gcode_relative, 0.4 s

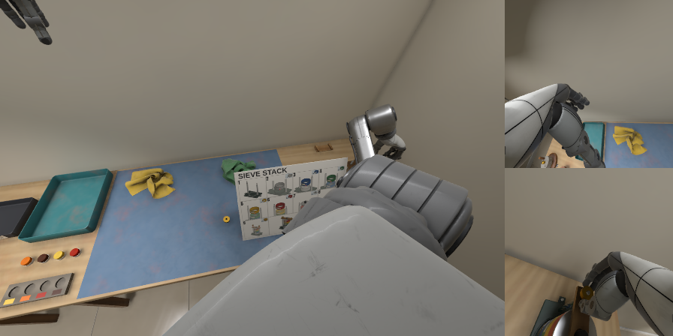R 122 -818 184, 0 0 -100, -74 -67 0, 24, tips 15 31 134, 25 71 135, 7 72 135, -11 67 131. L 692 -62 670, 0 0 -100, -100 0 0, 104, tips 9 10 133, 25 -112 135, 6 -113 135, -11 -113 131. Base. Head -43 52. Camera 110 -56 782, 45 -42 -79, -69 -73 0

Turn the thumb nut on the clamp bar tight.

T1 G91 G1 X-0.5 Y-0.1 Z0.4 A0.0 B-0.3 C3.3 S28.4
T1 M100 (thumb) -0.2 -2.8 0.1
T1 M100 (index) 0.0 2.7 0.1
T1 M100 (middle) 0.0 2.7 0.1
T1 M100 (ring) 0.0 5.2 0.0
T2 G91 G1 X-0.3 Y0.2 Z0.2
